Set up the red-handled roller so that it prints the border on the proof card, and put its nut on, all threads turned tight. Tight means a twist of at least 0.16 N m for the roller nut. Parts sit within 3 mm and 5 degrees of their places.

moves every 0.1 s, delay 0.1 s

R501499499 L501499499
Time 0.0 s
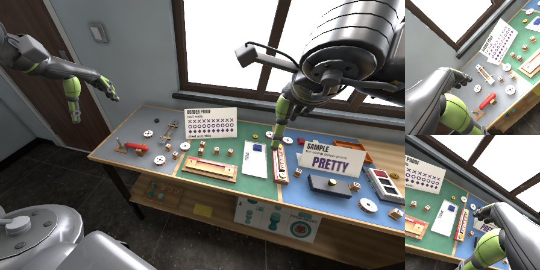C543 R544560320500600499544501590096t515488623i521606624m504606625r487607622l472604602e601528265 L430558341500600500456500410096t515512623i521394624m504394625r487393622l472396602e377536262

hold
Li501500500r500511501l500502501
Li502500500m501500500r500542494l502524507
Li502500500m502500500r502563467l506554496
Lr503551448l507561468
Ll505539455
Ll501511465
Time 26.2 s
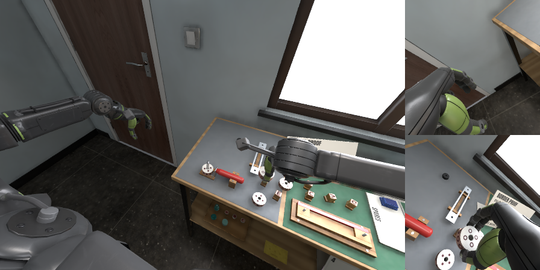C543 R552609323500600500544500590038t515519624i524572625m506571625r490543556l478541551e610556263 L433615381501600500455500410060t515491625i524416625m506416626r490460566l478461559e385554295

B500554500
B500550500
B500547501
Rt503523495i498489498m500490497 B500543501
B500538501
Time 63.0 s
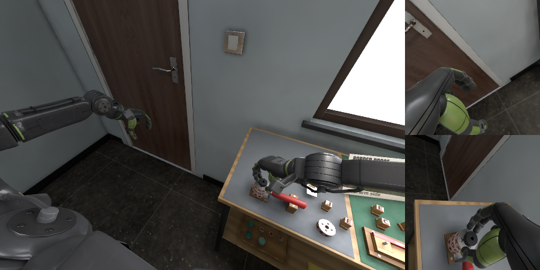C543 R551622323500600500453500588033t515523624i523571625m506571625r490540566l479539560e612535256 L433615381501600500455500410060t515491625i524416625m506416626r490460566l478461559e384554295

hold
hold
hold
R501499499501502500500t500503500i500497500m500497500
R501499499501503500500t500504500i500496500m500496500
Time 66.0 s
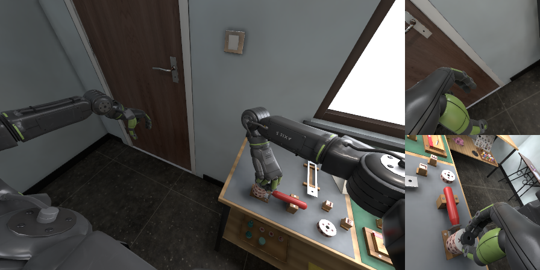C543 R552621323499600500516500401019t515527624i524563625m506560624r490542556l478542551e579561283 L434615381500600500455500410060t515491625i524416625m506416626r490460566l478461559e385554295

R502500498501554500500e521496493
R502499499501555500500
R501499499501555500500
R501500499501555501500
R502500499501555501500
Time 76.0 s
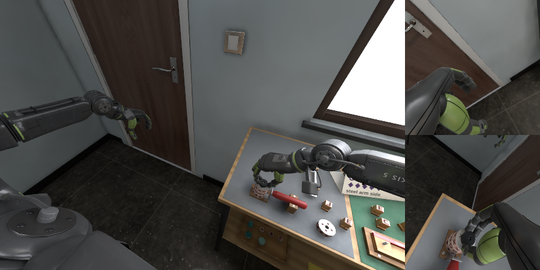C543 R552622323500600500414500550020t516527624i524564626m505562625r490543556l478542551e617552254 L433615381500600500455500410060t515491625i524416625m506416626r490460566l478461559e384554295

R501500499500462500500t499496500i500504500m500505500
R500499499500453500500t499493500i500508499m500508500r500499502l500499501
R500499498500449500500t499496500i499508499r500500504l501498505
R499499498500448500500t499499500i499504499m501504500r500499504l500499503
R500499498500449500500r500498506l501498504
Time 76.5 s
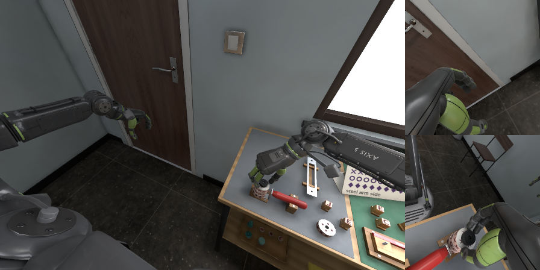C543 R552622323499600500405499469035t515522624i524573625m506571625r490542560l478540555e605561267 L433615381500600500455500410060t515491625i524416625m506416626r490460566l478461559e384554295

R500499498500449499500i500498500l501498503
R501499499501449499500r500499504
R501498499501448499500l500500502
R501498499500449498500r500500502
R501498499500449498500
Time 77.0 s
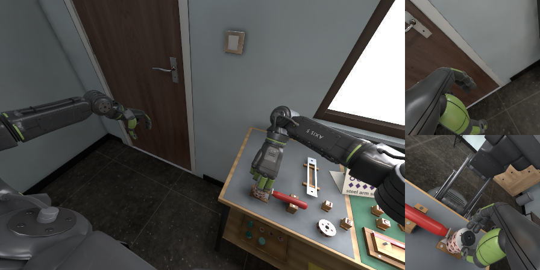C543 R552622323498600500469500405034t515522624i524571625m506571625r490540565l478539558e584560280 L433615381500600500455500410060t515491625i524416625m506416626r490460566l478461559e384554295

R501499499501449498500l501500501
R502499498501449499500e485496506
R501499498500449499500
R501499499500451499500e497495501 Le500501500
R501498499500462499500e501500500
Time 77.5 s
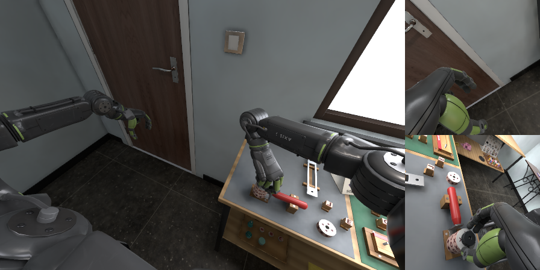C543 R552622323500600500559501419034t515522624i524571625m506571625r490540566l479538559e578557283 L433615381500600500455500410060t515491625i524416625m506416626r490460566l478461559e384554295

R501498499500476500500
R500499499500489500500
hold
hold
hold
hold
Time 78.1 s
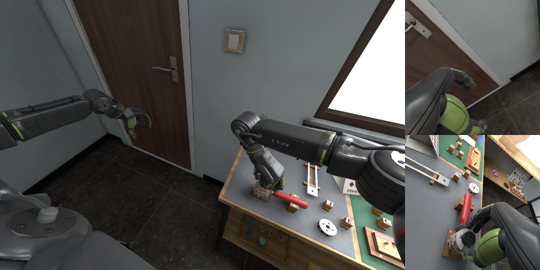C543 R552621323500600500576500434034t515522624i524571625m506571625r490540566l479538559e579556283 L433614381500600500455500410060t515491625i524416625m506416626r490460566l478461559e384554295

hold
R501499497500501500500t500505500i500496500m500496500
R500499496500503500500
R500499497501504500500t500505500i500496500m500496500
R501499498501504500500t500505500i500496500m500495500
R501499499500504500500t500499500i500496500
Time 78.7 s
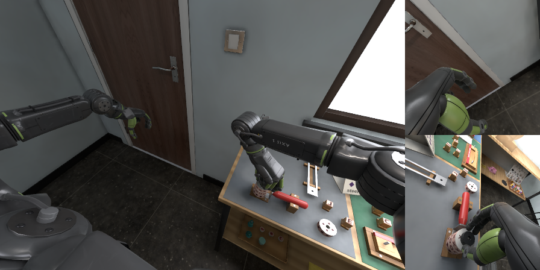C543 R552621322500600501572501431024t515527625i524566625m506566625r490540566l479538559e580557283 L433614381500600500455500410060t515491625i524416625m506416626r490460566l478461559e384554295

R501499499500504500500t500499500i500496500m500495500
R500499498500503500500i500501500m500495500
R500499498500505500500t500503500i500499500m500499500
R500499499500513500500t501512497i499496499m500497498r500500499l500501499
R500499499500524501500t502520495i499492498m499494497r500500497l500500498e495504502
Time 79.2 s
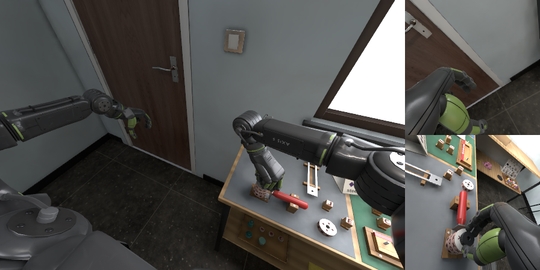C543 R552621322500600500563500422021t514527625i524564625m506563625r490540566l479539559e579558283 L433614381500600500455500410060t515491625i524416625m506416626r490460566l478461559e384554295

R500500499500538501500t502516495i499493498m499495497l501500497
R501500499501548500500t503516495i499491497m500494497r500500497l501501497
R501500499500553500500t503516495i498490497m500493497r500500497l501501497e509506495
R501499498500554501500t504519494i498489497r500500497e518500493
R501499499501554500500t504521493m500492497r500500497l500500498
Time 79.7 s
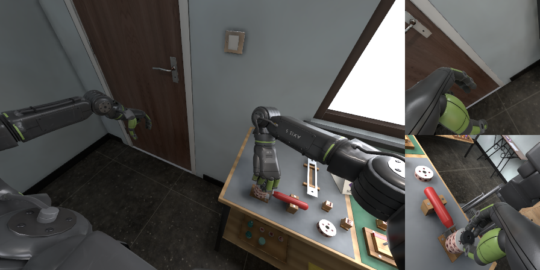C543 R552622322500600500482500402018t513530624i524564625m506561624r490540561l479540555e583561281 L434615381500600500455500410060t515491625i524416625m506416626r490460566l478461559e384554295

R501500499501554500500t505522492i498488496r500501497l500500498
R501500499501554501500l500500498
R502500498501550501500r500501498l500501498
R501500498500532501500
Rr500501498
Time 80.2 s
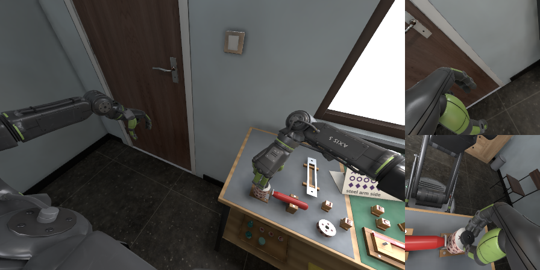C543 R552622323500600500413500451017t514530624i524564625m506561624r490541558l479541552e600563271 L433615381500600500455500410060t515491625i524416625m506416626r490460566l478461559e384554295

hold
Rt504521493l500501499
R500499498501501500500r499501499
R501499498501507500500
R501500498500513500500
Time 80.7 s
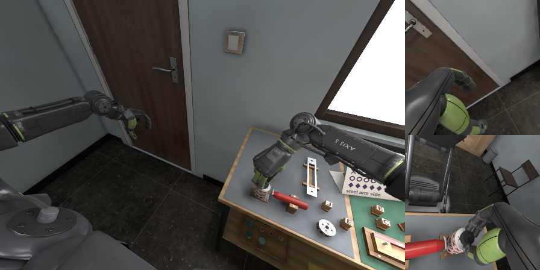C543 R552622323500600500410500456018t514530624i524564625m507561624r490543556l478542551e602563269 L433615381501600500455500410060t515491625i524416625m506416626r490460566l478461559e384554295

R501500498500516500500
R501500499500517500500
R501500499501517500500
R501500499501517500500
R501500498500517500500
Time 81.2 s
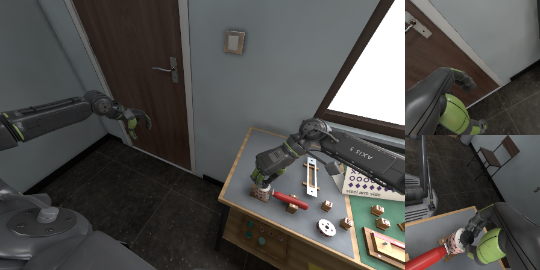C543 R552622323500600501401500486018t514530624i524564625m507561624r490543556l478542551e609563263 L433615381500600500455500410060t515491625i524416625m506416626r490460566l478461559e384554295

R501500498500515501500
R501500499500509501500
R500500499500504500500
hold
hold
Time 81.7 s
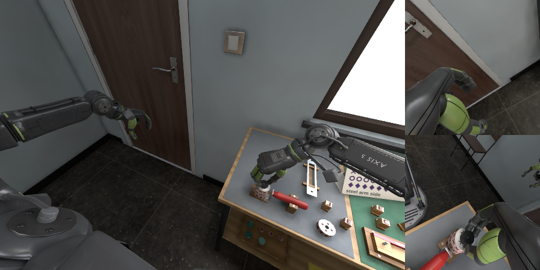C543 R552622323499600500400499501018t514530624i524564625m507561624r490543556l478542551e611562260 L433615381500600500455500410060t515491625i524416625m506416626r490460566l478461559e384554295

R500500498500506500500
R501500498500513500500
R501500498501516500500t505522493i497487496
R501500498501517500500
R501500499500517500500
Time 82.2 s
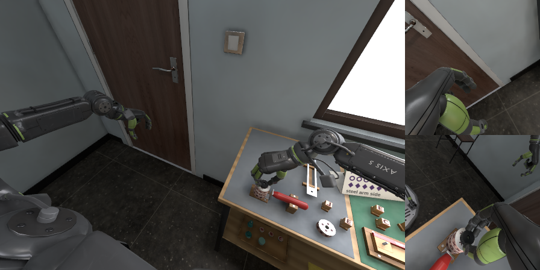C543 R553622323500600501403499523018t515530624i523564625m506561624r490543556l478542551e615561256 L433615381500600500455500410060t515491625i524416625m506416626r490460566l478461559e384554295

R501500499500517500500
R500500498500517500500
R500499498500516500500
R500499498500510500500
Rt508523493m499492497
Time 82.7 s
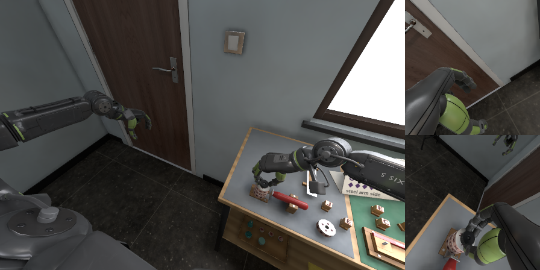C543 R553622323500600500413499549018t512530624i523563625m506562624r490543556l478542551e618557253 L433615381500600500455500410060t515491625i524416625m506416626r490460566l478461559e384554295

hold
hold
R501500499500505500500t510523492
R501500499500510500500
R500499498500511500500
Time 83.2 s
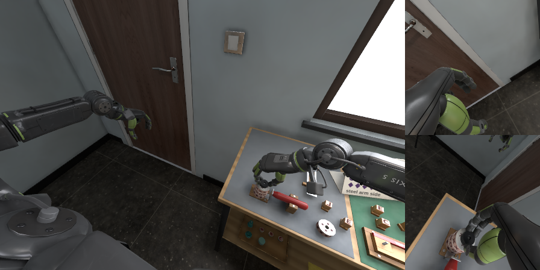C543 R553622323500600500415500553018t512530624i523564625m506562624r490543556l478542551e618556252 L433615381500600500455500410060t515491625i524416625m506416626r490460566l478461559e384554295

R500499498500510500500
R500499499500507500500
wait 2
Rt512522492i498487495
Rt509517495i499490497m500494498
Rt503506499i499497499m500498499
Rt500499500i499501500m500501500
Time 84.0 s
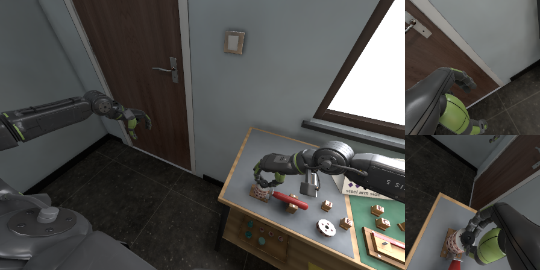C543 R553622323500600500422500562018t512530624i524563625m506562625r490543556l478542551e618553252 L433615381500600500455500410060t515491625i524416625m506416626r490460566l478461559e384554295

Rt500497500i499504500m500503500
Rt501495500i500505500m500505500
Rt503492500i500509500m500509500r500500503l500499504
Rt503494500i500505500r500499504l500499503
Rt503497500m500505501r500498507l501498506
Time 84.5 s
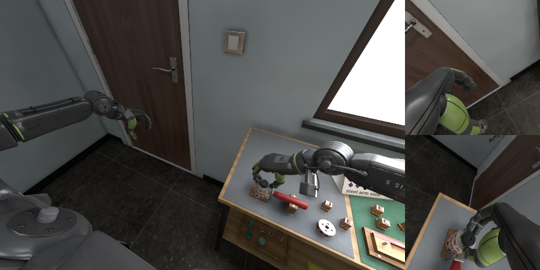C543 R553622323500600500422500563035t513521624i523572625m506571625r490542558l478541553e618553252 L433615381500600500455500410060t515491625i524416625m506416626r490460566l478461559e384554295

Rr500499504l500500503
Rr500501503l500501503
Rr500500502l500500502
Rr500500502
hold
R501498498t500494500i500506500m501506500r500500501l501500501
R501489498t500483500i500517500m501517500r500499501l501500501
